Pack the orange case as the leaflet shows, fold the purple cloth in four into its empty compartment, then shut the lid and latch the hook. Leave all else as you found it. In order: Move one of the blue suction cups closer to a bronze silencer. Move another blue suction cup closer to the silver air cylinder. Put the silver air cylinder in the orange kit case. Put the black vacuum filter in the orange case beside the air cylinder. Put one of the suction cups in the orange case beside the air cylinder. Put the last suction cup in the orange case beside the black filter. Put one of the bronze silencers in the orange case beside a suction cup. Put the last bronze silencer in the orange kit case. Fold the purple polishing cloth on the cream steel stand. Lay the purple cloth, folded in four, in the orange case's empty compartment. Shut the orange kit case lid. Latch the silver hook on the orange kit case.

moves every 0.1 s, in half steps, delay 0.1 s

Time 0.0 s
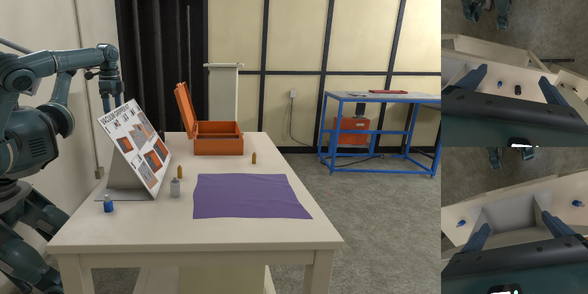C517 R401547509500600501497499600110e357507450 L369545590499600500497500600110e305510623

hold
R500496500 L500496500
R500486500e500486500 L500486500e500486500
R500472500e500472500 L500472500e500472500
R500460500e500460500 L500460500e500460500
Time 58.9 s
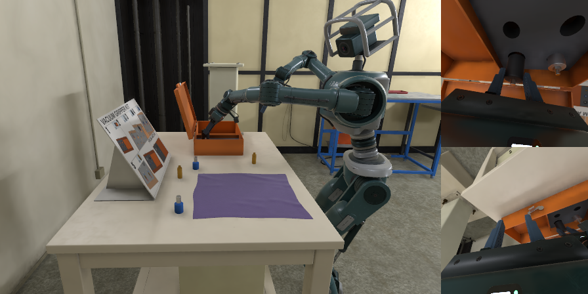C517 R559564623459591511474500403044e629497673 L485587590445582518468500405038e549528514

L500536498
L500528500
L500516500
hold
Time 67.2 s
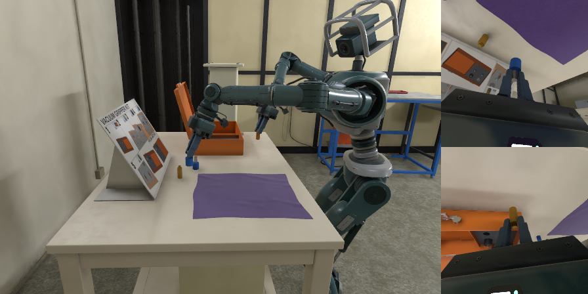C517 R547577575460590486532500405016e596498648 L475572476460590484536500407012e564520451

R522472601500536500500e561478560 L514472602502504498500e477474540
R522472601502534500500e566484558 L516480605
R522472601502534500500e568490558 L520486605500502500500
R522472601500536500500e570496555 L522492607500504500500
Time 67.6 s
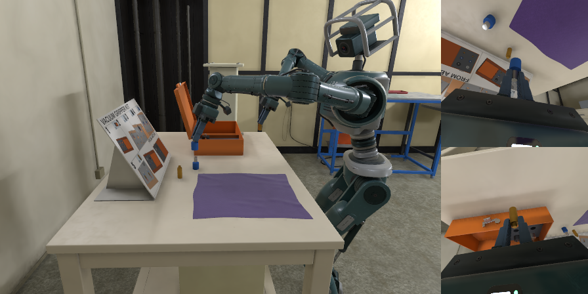C517 R552572596457590497507500400016e611495661 L479567498460591486534500406012e559515460

R524472602500536500500e573500551 L522498607
R523474593502532498500 L522502607500504500500
R519476581502528498500 L522500605
R513484558500520500500 L524500604500504500500
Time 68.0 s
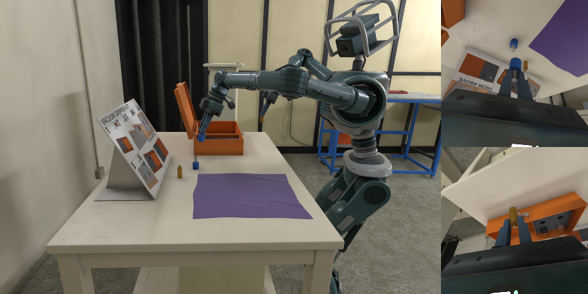C517 R557566617458591507482500402016e625496671 L484566520460591486532500405012e554513472

R508490537500512500500 L524500606
R504494519 L522500607
L522500605502502500500
L522500605502504500500
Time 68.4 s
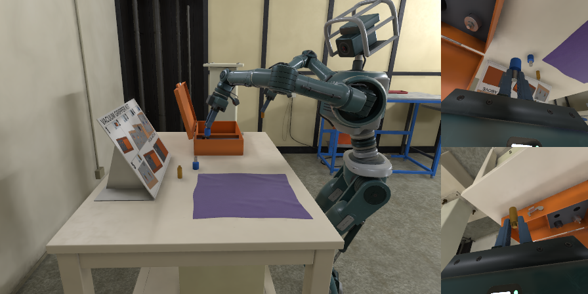C517 R559564624459591510475500403016e629497673 L489566543460591487530500405012e550512487

L524502604500504500500
L527510598500504500500
L530522586500504500500
L531538558
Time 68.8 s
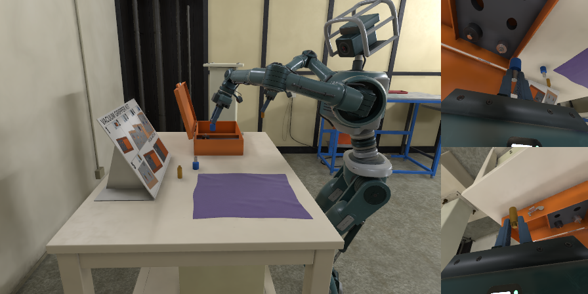C517 R559564624459591510475500403016e629497673 L495567564459591488528500404012e549513504

L531548528500502500500
L523544507
L514528498502502500500
L508514497
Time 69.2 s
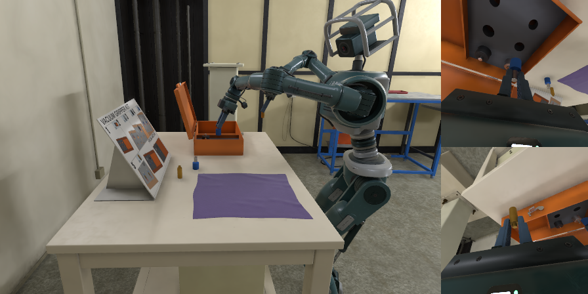C517 R559564624459591510475500403016e629497673 L500576569459591489526500404012e549516505

hold
hold
L498500500498500500500
hold
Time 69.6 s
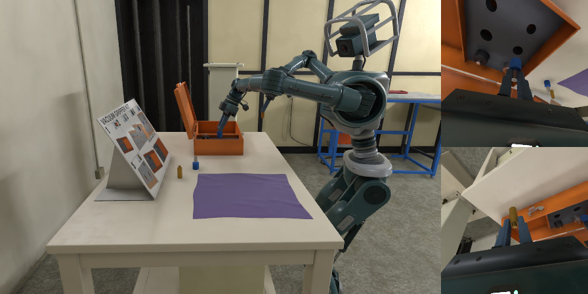C517 R559564624459591510475500403016e629497673 L501577569459591490526501403012e549517505

L500500500
L502502500
L500512500
L500524498
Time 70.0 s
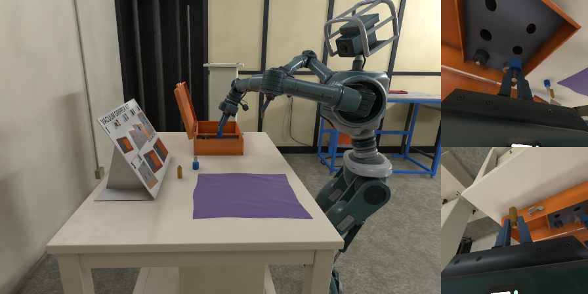C517 R559564624459591510475500403016e629497673 L501578569459591489526500403012e549517505

L500534498e498512502
L500538500e497514506
R500500500 L500536502e497516506
L500532500e498514504
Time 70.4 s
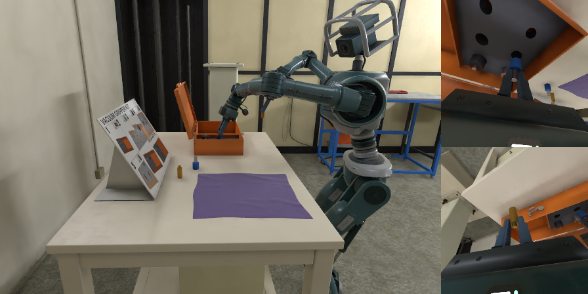C517 R559564624459591510475500403016e629497673 L501585569459591489526500403012e548520505

L500532500
L500534500
L500532500
L500528500
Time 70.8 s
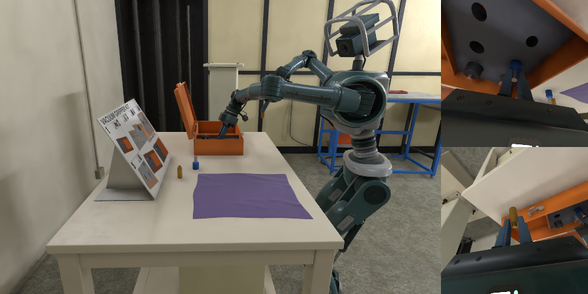C517 R559564624459591510475500403016e629497673 L501591569459591489526500403012e548523506

L500518498
hold
hold
hold
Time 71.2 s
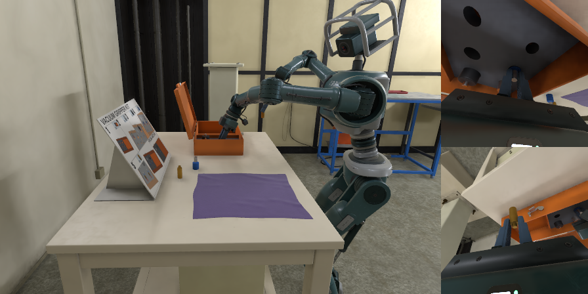C517 R559564624459591510475500403016e629497673 L501595569459591489526500403012e548525506

R489500493 L500500500500500500514
R476500483 L500496500
R456500467500498500500 L500486500
R439498455500496500500e437482454 L500470500
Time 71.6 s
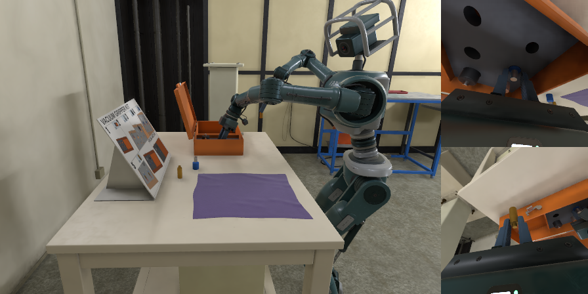C517 R554564620459591510475500403016e623496670 L501594569459591489526500403026e548524506

R424500445500494500500e426484443 L504444500
R417500438500492502500e425492437 L504426496
R415502436500492502500 L495434471500502500500
R415506436500494502500 L483458440500504500504
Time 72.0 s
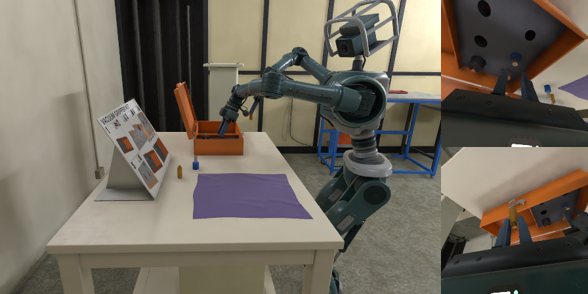C517 R539564610459591509479500402016e611494660 L501582568459591489525500403026e548519505

R415518436500494502500 L470486414500504500500
R420532440500492502500 L463504401500506500500
R431544450500492502500 L462512397500506500500
R444548459500494502500 L462512397500506500505
